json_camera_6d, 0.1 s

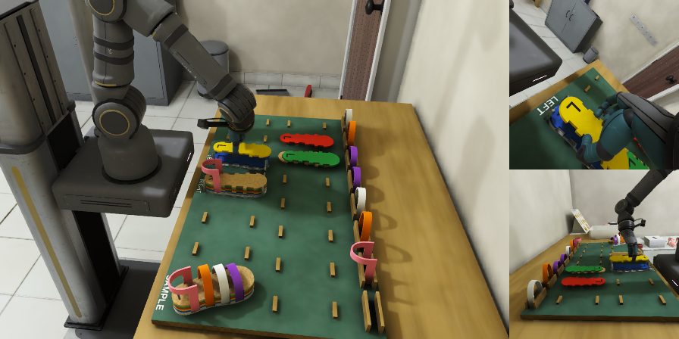R -45 -53 1039, -5 79 61, 12 -60 79, 22, tips 13 15 91, 14 62 92, 5 38 55. Base. Camera 650, 1 -79 -61
{"arm": {"position": [-0.045, -0.053, 1.039], "rotation": [-0.992, -0.107, 0.066, 0.117, -0.603, 0.789], "gripper": 0.022, "thumb": [0.013, 0.015, 0.091], "index": [0.014, 0.062, 0.092], "middle": [0.005, 0.038, 0.055]}, "base": [0.000, 0.000, 0.000]}

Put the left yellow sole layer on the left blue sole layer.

{"arm": {"position": [-0.047, -0.053, 1.042], "rotation": [-0.993, -0.104, 0.057, 0.109, -0.606, 0.788], "gripper": 0.007, "thumb": [0.014, 0.019, 0.090], "index": [0.015, 0.058, 0.091], "middle": [0.005, 0.037, 0.055]}, "base": [0.000, 0.000, 0.000]}
